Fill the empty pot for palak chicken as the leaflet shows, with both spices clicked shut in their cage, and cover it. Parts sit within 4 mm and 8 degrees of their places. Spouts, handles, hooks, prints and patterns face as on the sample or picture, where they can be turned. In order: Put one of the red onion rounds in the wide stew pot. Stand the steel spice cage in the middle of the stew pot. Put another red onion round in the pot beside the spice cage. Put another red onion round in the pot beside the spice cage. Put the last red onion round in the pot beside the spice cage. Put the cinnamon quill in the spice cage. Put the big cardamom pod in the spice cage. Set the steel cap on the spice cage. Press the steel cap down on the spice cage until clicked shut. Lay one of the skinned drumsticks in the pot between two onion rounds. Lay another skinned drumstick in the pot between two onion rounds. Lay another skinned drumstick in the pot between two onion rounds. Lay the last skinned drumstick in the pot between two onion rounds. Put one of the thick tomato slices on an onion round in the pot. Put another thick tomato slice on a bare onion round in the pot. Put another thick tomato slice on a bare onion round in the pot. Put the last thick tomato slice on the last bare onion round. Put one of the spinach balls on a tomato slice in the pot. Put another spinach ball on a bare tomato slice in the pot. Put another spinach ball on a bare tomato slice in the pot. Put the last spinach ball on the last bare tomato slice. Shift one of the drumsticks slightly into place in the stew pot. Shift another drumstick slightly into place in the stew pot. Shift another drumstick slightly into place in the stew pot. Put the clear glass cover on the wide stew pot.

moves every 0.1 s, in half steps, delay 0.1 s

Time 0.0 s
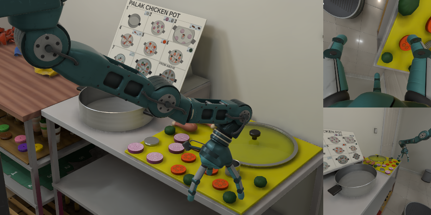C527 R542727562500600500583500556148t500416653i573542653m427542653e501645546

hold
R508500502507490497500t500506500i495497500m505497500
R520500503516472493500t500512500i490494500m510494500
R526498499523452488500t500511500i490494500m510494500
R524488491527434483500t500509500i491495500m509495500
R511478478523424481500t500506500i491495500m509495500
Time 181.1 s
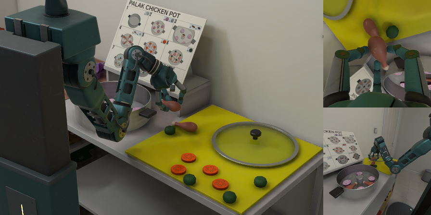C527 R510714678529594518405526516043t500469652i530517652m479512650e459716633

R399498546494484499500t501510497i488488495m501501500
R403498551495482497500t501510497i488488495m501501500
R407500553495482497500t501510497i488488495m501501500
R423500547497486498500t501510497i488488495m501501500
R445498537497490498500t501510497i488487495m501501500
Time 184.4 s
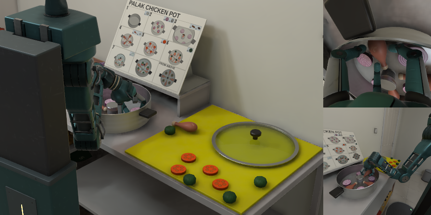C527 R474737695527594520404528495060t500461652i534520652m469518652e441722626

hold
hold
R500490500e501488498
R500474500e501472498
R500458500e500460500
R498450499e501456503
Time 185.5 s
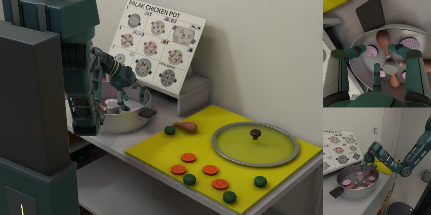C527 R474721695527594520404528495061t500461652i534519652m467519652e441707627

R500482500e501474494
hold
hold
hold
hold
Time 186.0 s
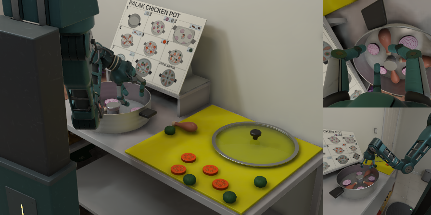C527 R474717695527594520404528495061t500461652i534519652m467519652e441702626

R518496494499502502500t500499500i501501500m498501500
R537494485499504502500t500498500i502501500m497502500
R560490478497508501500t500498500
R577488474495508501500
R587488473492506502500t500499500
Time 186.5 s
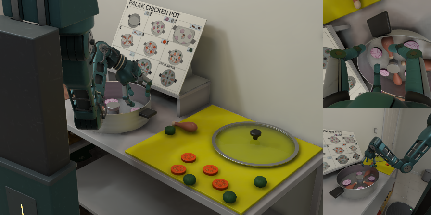C527 R482716692527595518404528498064t500460652i535520652m465520652e444702626

R590490471490504501500
R589494470487502499500
R589496470485500498500
R589502470485498498500
R589512470487500499500
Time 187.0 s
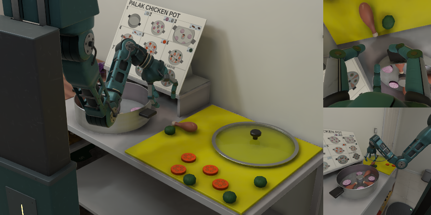C527 R504713685526596508404526498066t500459652i535520652m464521652e454699629

R582526473488500500500
R570538477488498500500
R547536484491498499500
R527528491
R512516496
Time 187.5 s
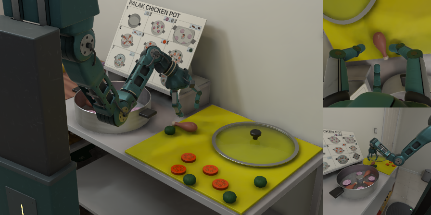C527 R527721677526597496403525493066t500459652i535520652m464521652e463698628

hold
hold
hold
hold
R498522499498498499500
R497544501498496499500
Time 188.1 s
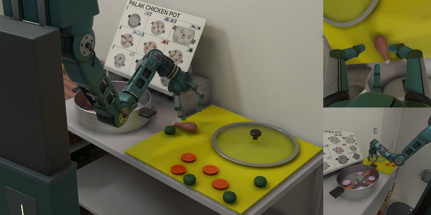C527 R528723676526596496404526493066t500459652i535520652m464521652e463698627

R497552501
R500550500
R500538500
R500524500
R500512500
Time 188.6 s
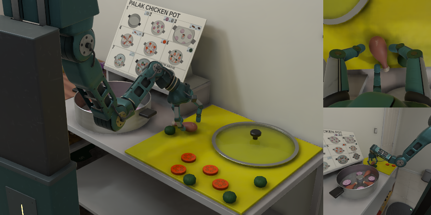C527 R528735676527596496404526492066t500459652i535520652m464521652e461700624

hold
hold
Rt500503500i498499500m502499500
Rt500508500i493496500m507496500
Rt500512500i490494500m510494500
Rt500512500i490494500m510494500
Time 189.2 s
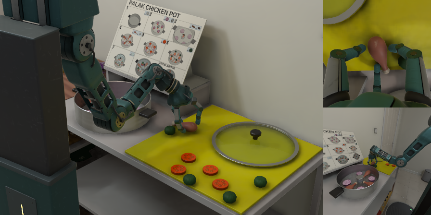C527 R528737676527596496404526492061t500462652i533519652m466519652e461700623

Rt500501499i498499499m501500499
Rt500504498i493496497m503498498
Rt500508496i487493494m507496496
Rt500509497i487492495m509495497
Rt500511497i485492495m509495497
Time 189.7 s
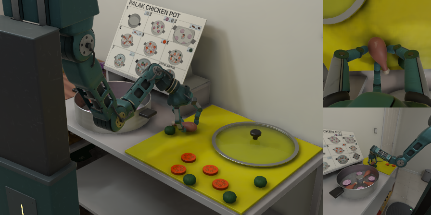C527 R528737676527596496404526492048t500467652i529517652m474515651e461700623

hold
Ri485491495m507496498
Ri485492495
hold
hold
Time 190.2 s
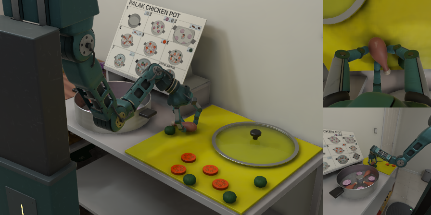C527 R528737676527596496404526492044t500470652i529517652m477513650e461700623

R500482500
R500460500502504501500m506498499
R497434501509526501500m506498499
R495420501519552500500m506498498
R490426505530570497500m506498498
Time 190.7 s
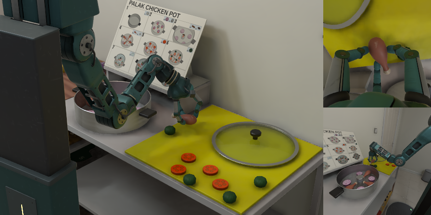C527 R528726676526597497404526506044t500470652i529517652m477513651e462699626

R484442507540578492500m506498498
R481462505554572484500i485491495m506499498
R479478504566562477500m506499498
R478492501573556476500i485491495m506499498
R477498503577552481500i485490494m506499498
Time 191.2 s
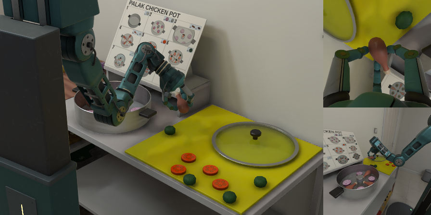C527 R523714679544587524433514573044t500470652i530517652m477513651e460698628

R477500507580548492500i485490494m506499498
R477502512582546503500i485490494m506500498
R476502513582546519500i485490494m506500498
R473502514579544532500i485490494m506500498
R471500517573542542500i485490494m506500498
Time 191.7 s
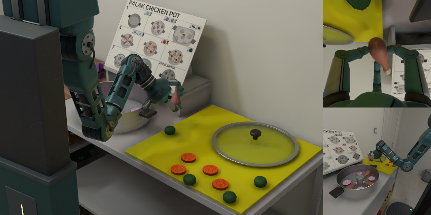C527 R517714682561558555474450582044t500470652i529517652m477513651e452705615

R469500521568540553500i485490494m506500498
R469500523564538560500i486490494m506501498
R468500525562536563500i486490494m506501498
R465498528556536569500i486490495m506501499
R465498530550538572500i486490494m506501499
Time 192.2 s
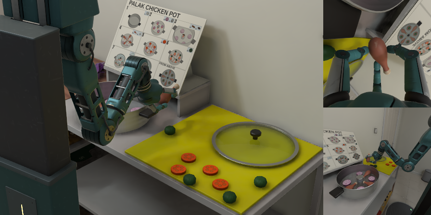C527 R508714689555551566538414535044t500470652i529517652m477513650e452706611

R465496535543540575500i486490494m505501499
R463498538534540579500i486490495m506501499
R462498540518544581500i486490495m506501499
R462496543504546582500i486490495m506501499
R461496544490550578500t501508497i486490494m506501498
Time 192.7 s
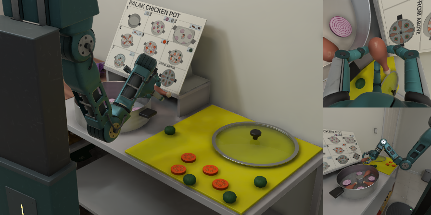C527 R497714698539567562591460485044t500470652i529517652m477513651e457705614

R461496544477554573500i485490494m506502498
R459496548469560566500i485490494m505502498
R454496552467566557500t501508498i486490494m505502499
R446498558482574550500i486490494m505502499
R440498564499582539500i486490494m505502499
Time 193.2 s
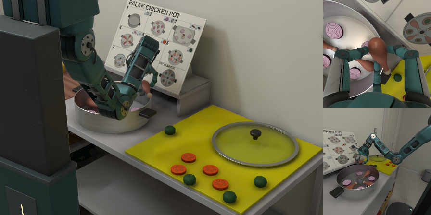C527 R485714711514595528577507436044t500470652i529517652m477513650e463695633

R438500563509586531500t501508497i486490494m506502499
R441500558515584525500t501508497i486490494m506502499
R454500549514568520500t501508497i486489494m505503499
R467498536510548515500i486489494m505503499
R483498520506526509500i486489494m506503499
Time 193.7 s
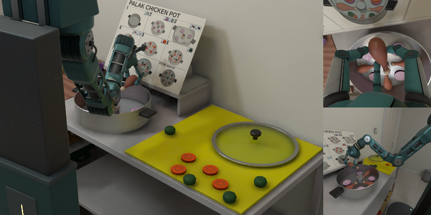C527 R469714727507596528512527404044t500470652i529517652m477513651e453694638

R495500504503510502500i486489494m506503499
R501500498501502498500i486489494m506503499
Ri486489494m506503499
R501500498i486489494m506503499
Ri486489494m506503499
Ri486489494m506503499
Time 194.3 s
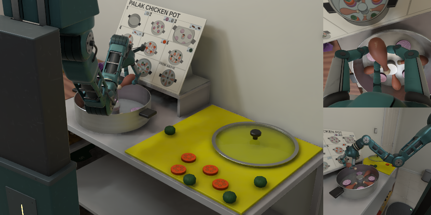C527 R468714729507595529504529404044t500470652i529517652m477513651e451694638

Ri486489494m506503499
R500502500i486489494m506503499
R498522499t501508498i486489494m506503500
R499546497t501508498i486489494m506503500
R501566498503502499500t501508498i486489494m506503499
R500578500t501508497i486489494m506503498
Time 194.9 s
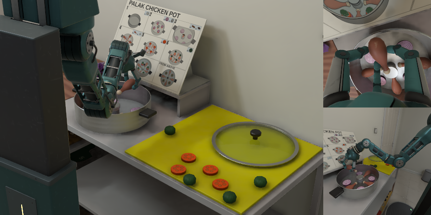C527 R468721729507595529504529404044t500470652i529517652m477513651e451696636

R500572500503502499500t501508497i486489494m506503498
R500558500t501508497i486489494m506503499
R500538500i486489494m505503499
R499524497t500506499i489491496m504502500
R499512497t500502500i496497499m502501500
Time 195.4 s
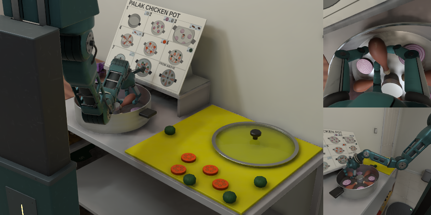C527 R468737729508595530503530405044t500470652i529517652m477514651e449699631

R500502500t500499500i501500500m499500500
Rm499501500
Rt500498500i501501500m498501500
Rt500498500i501501500m497502500
Rt500495499i503502499m494504500
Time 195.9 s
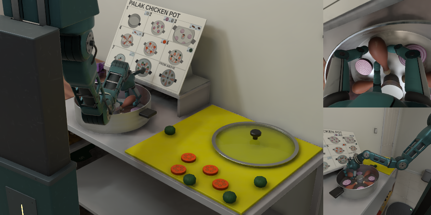C527 R468738728508595530503530405049t500467652i532518653m475514651e449699631

Rt500495500i504502500m493504501
Ri502501500
Ri499500500m496502501
hold
Rt500499500
hold
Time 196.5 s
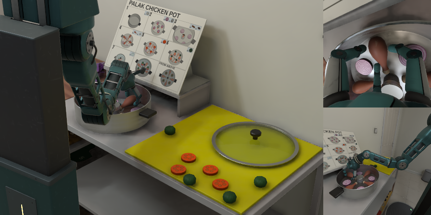C527 R468738729508595531503530405060t500461652i534519652m467519652e449699631

hold
R500484500
R501464498498498499500
R503440488497492498500
R510424471495486497500i501500500m499501500
R522432445495484497500
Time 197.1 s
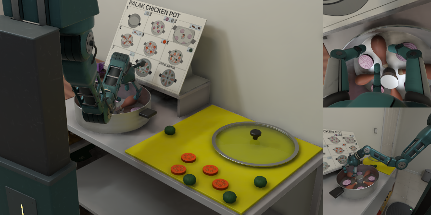C527 R469728727508595529508529405061t500461652i534519652m467519652e450699632

R531448423492486498500
R537468408491490499500
R539482405493494500500
R539490402493504503500
R540490400491514506500
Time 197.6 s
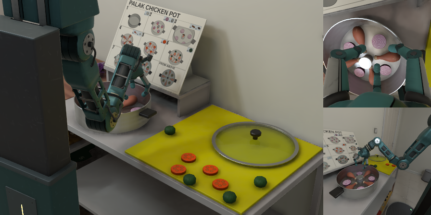C527 R478717704507597525517524404062t500461652i534520652m466520652e454702624

R541490401491518506500
R540492403491520506500
R541494401491522506500
R541496401491524506500
R541498401491526506500
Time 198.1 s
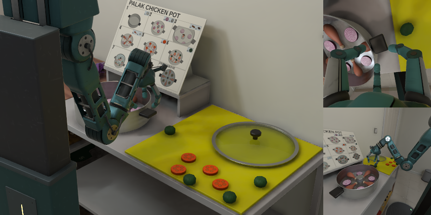C527 R489714677505598518498518402062t500461652i534520652m466520652e455705612

R541500401491528506500
R541500401491530506500
R541500401491532506500
R541500401491534506500
R541502401492536505500
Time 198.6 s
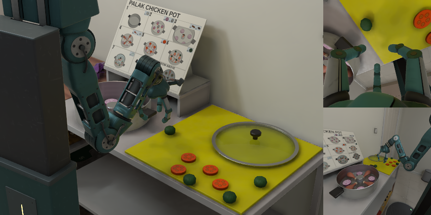C527 R500714649503599511470511405062t500461652i534520652m466520652e456707602

R541504401492540505500
R541506401494542506500
R540512403492544505500
R539520405493546503500
R537534408493546503500
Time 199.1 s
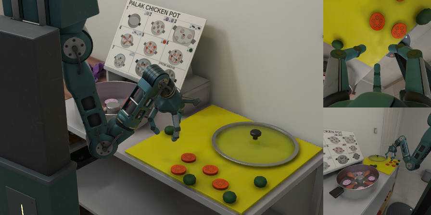C527 R511716622501600505436504423062t500461652i534520652m466520652e456708596

R534544418492542502500
R524544442493530500500
R514538466496516500500
R507522485497508501500
R502508497
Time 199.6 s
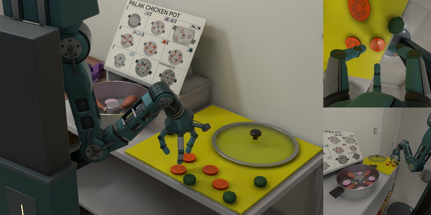C527 R517726606500600501417500444062t500461652i534520652m466520652e451709592

R502502501498500499500
hold
hold
R500520500
R501540498
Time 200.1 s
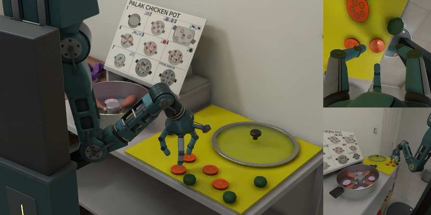C527 R518727606500600500417500444062t500461652i534520652m466520652e451709592

R503546499
R503544499
R500534500
R500522500
R500512500
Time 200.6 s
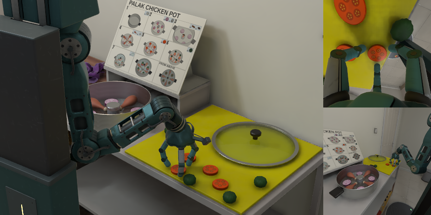C527 R518738606499600500417499444062t500461652i534520652m466520652e445709591

hold
hold
Rt500502500i498499500m502499500
Rt500508500i493496500m507496500
Rt500512500i490494500m510494500
Rt500502500i499499500m501500500
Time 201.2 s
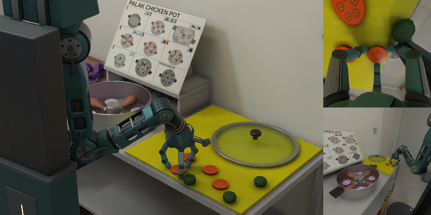C527 R518739606500600500417500444053t500466652i531518652m470517652e444709591

Rt500503499i495497499m505497499
Rt500504498i493496498m507496498
Rt500506499
Rt500505499i493496498
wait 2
R500484500
R497464505500498500500
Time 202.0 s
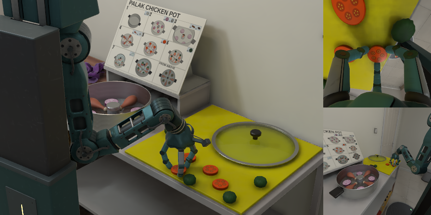C527 R518739606500600500417500444047t500469652i528516652m472516652e444709591

R484448523500488500500
R465442542502474501500
R449452560501462503500
R438468575501456503500
R432478581501454503500
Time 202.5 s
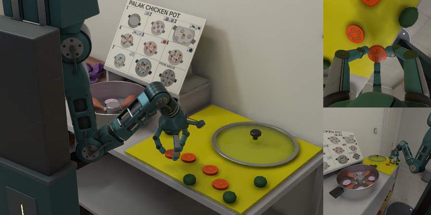C527 R511726614499600500428500430046t500469652i527516652m473516652e447709592

R431480582500454504500
R431482582500456504500
R431482582502456504500
R431484582504454505500
R431484582504452505500
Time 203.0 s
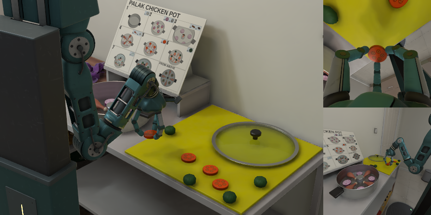C527 R492720636498600499464498407046t500469652i527516652m473515652e447709596

R430484584502452504500
R432486585502454504500
R432488585503456507500
R430490584503456507500
R430494584504460505500i496497498m504496498
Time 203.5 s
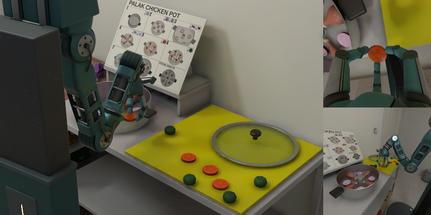C527 R473716659495600499507499400045t500469652i527515652m473515652e451707606

R430496584504462505500
R430498584502464504500
R429500586502466504500i496496499m504496499
R431500587504470505500i497496499m504496498
R432500585505472503500i497496499m504496498
